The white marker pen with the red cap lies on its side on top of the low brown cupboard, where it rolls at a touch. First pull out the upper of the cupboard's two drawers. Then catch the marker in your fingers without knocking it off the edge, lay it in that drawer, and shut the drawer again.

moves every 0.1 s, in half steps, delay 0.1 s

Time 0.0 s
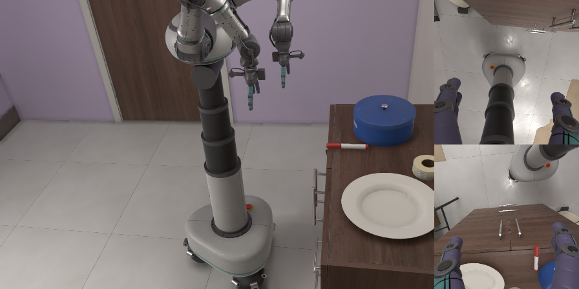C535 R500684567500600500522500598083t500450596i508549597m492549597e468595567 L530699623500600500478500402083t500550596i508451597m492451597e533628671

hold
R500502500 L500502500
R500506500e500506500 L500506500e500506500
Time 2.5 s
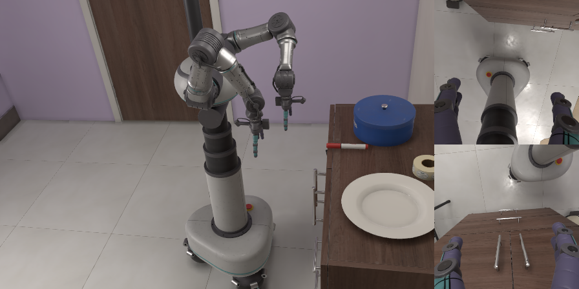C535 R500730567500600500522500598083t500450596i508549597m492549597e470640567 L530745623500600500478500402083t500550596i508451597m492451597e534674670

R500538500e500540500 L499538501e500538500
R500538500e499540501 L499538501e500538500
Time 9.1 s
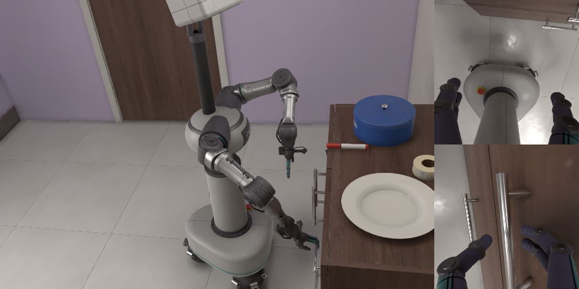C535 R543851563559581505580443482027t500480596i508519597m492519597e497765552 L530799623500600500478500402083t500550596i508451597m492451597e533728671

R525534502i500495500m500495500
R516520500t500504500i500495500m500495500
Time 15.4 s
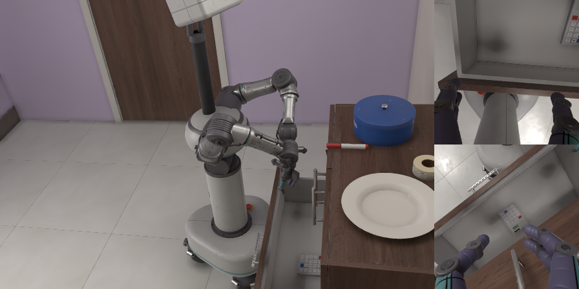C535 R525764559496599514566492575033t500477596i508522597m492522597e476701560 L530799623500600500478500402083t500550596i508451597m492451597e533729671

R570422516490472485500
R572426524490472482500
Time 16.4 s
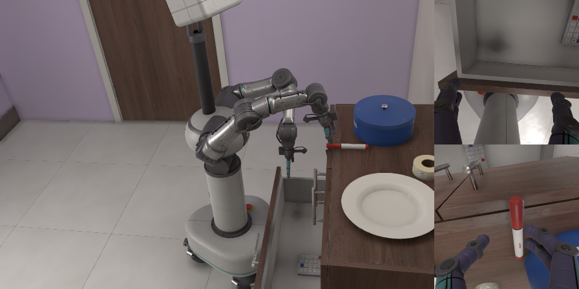C535 R562732577530595502524490597033t500477596i508522597m492522597e495703577 L530799623500600500478500402083t500550596i508451597m492451597e533729671

hold
R500500500
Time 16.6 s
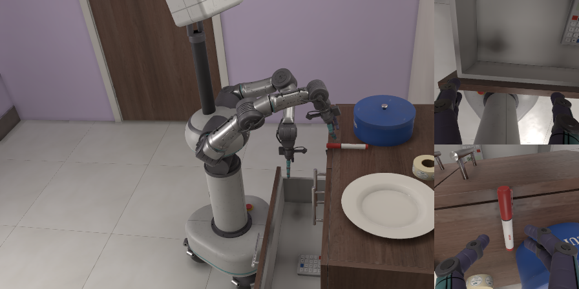C535 R565731579533594502522490597033t500477596i508522597m492522597e496704579 L530799623500600500478500402083t500550596i508451597m492451597e533729671

hold
R501502499
R516514497501500499500
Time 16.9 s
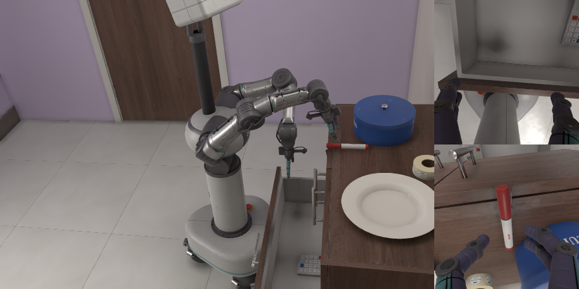C535 R565731579533594502522490597033t500477596i508522597m492522597e497704579 L530799623500600500478500402083t500550596i508451597m492451597e533729671

R529530496
R536538495
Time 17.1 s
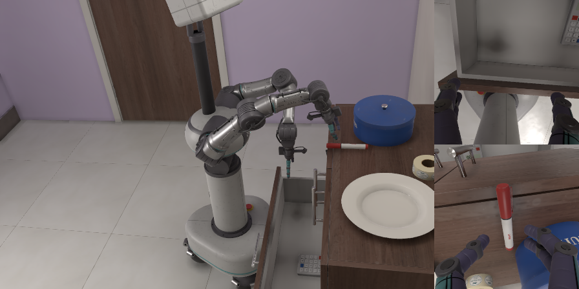C535 R566732579534594502522490597033t500477596i508522597m492522597e498705579 L530799623500600500478500402083t500550596i508451597m492451597e533729671

R533540495500498500500
R524536497
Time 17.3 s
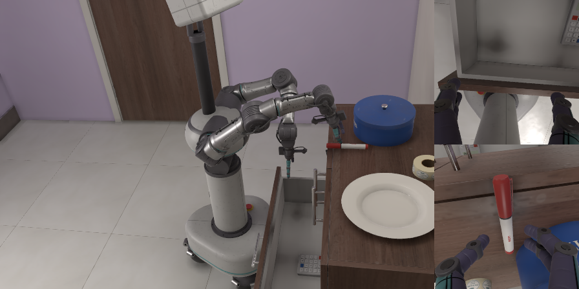C535 R571738578534594503522490597033t500477596i508522597m492522597e503711580 L530799623500600500478500402083t500550596i508451597m492451597e533729671

R516532500t500502500i500498500m500498500
R508530501t500505500i500495500m500495500
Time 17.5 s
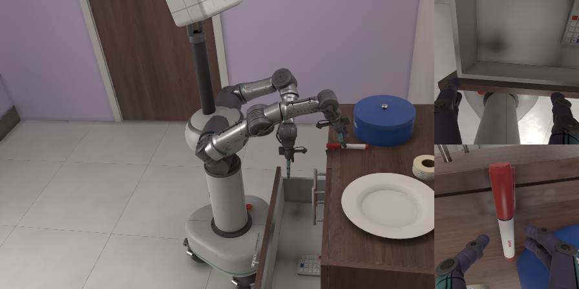C535 R573741578534594503521489597033t500477596i508522597m492522597e504712580 L530799623500600500478500402083t500550596i508451597m492451597e533729671

R506526500t500506500m500495500
R501514499t500506500i500495500m500495500
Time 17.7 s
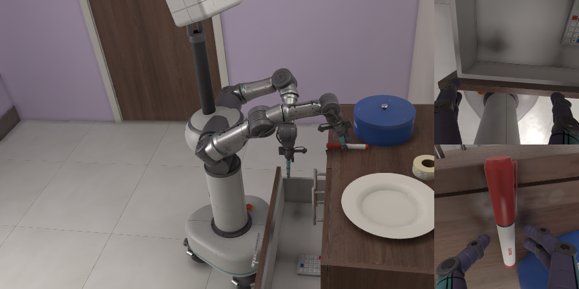C535 R574745578534594503521490597028t500480596i508520597m492519597e505713579 L530799623500600500478500402083t500550596i508451597m492451597e533728671

R500508500t500505500i500495500m500495500
Rt500505500i500495500m500495500
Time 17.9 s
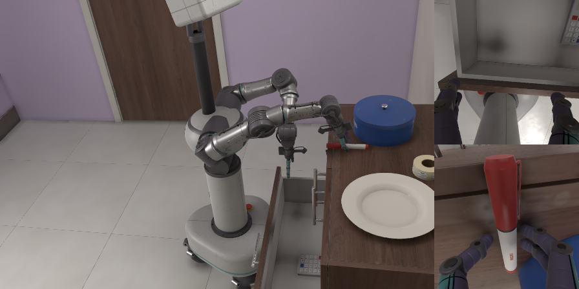C535 R574745578534594502521490597023t500482596i508517597m492517597e505713579 L530799623500600500478500402083t500550596i508451597m492451597e533728671

Rt500505500i500495500m500495500
Rt500505500i500495500m500495500
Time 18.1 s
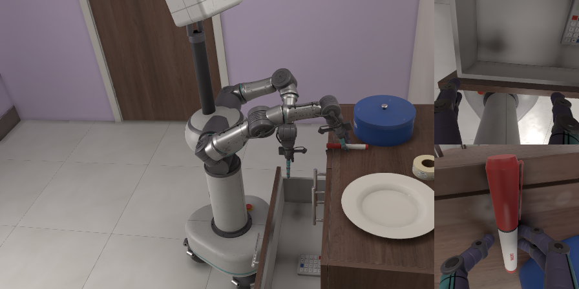C535 R574745578534594502521490597021t500483596i508515597m492514597e505713579 L530799623500600500478500402083t500550596i508451597m492451597e533729671

Rt500505500i500495500m500495500
Rt500506500i500495500m500495500
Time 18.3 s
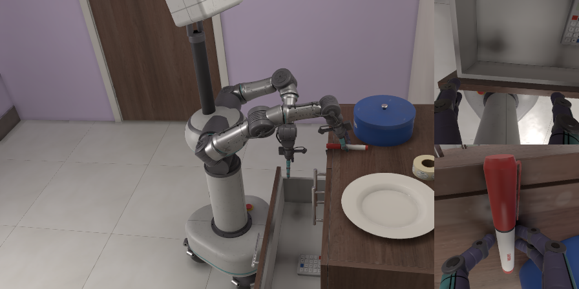C535 R574745578534594502521490597016t500484596i508512597m492511597e505713579 L530799623500600500478500402083t500550596i508451597m492451597e533729671

R503506503i500495500m500494500
R501496504t500502499i500499499m500499499
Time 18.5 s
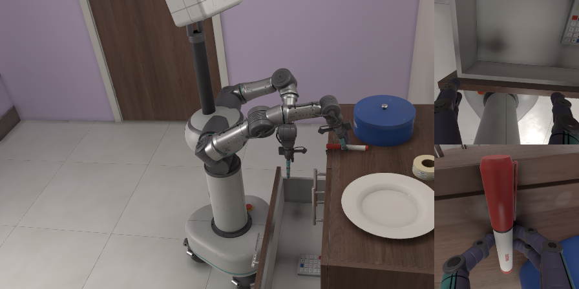C535 R574745578534594502521490597015t500484597i508510597m492510597e505713579 L530799623500600500478500402083t500550596i508451597m492451597e533729671

R500486503t500509497i500495498m500495498
R497472500t500514494i500490495m500490495
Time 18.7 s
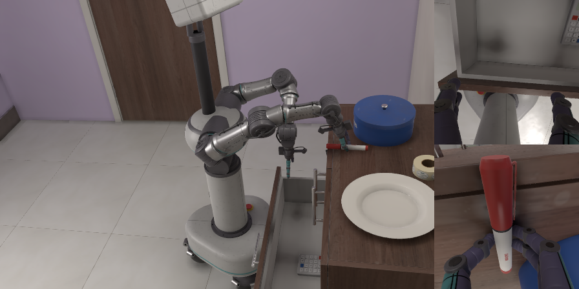C535 R574745578533594502521490597014t500484597i508510597m492509597e505714580 L530799623500600500478500402083t500550596i508451597m492451597e533729671

R492464499i500491496
R489462499i500490496
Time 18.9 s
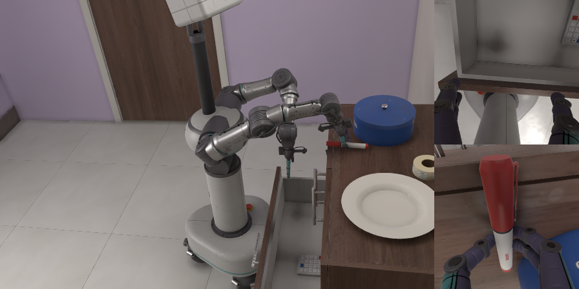C535 R574742578534594503521490597012t500485596i508509597m492509597e506714580 L530799623500600500478500402083t500550596i508451597m492451597e533729671

R487462501
R492476499m500490496
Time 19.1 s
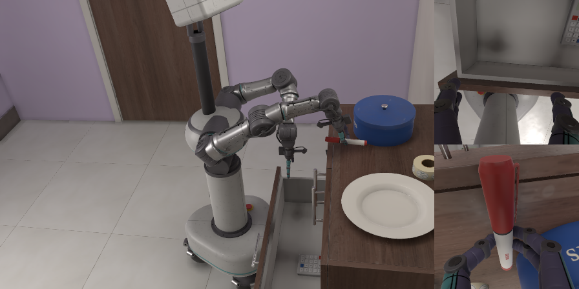C535 R573737578534594503521490597012t500486596i508509597m492509597e505713581 L530799623500600500478500402083t500550596i508451597m492451597e533729671

hold
R500498500
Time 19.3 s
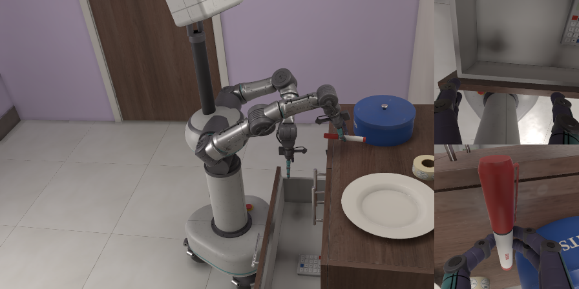C535 R572735578534594503521490597012t500486596i508509596m492509597e505713581 L530799623500600500478500402083t500550596i508451597m492451597e533729671

hold
hold
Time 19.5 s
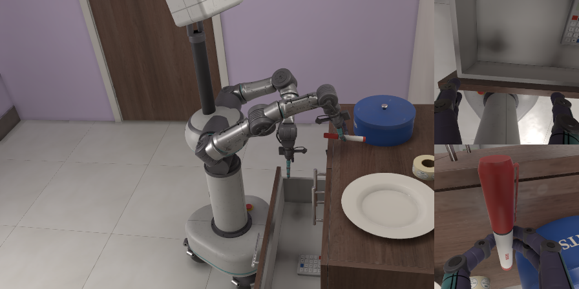C535 R572735578534594503521489597012t500486596i508509596m492509597e505713581 L530799623500600500478500402083t500550596i508451597m492451597e533729671

R477496504507496505500
R451490508512488508500
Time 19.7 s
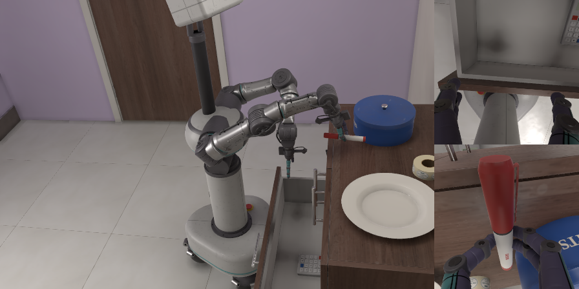C535 R570735578532595505520488597012t500486596i508509597m492509597e503711580 L530799623500600500478500402083t500550596i508451597m492451597e533729671

R431486513518482511500
R420486515523480514500
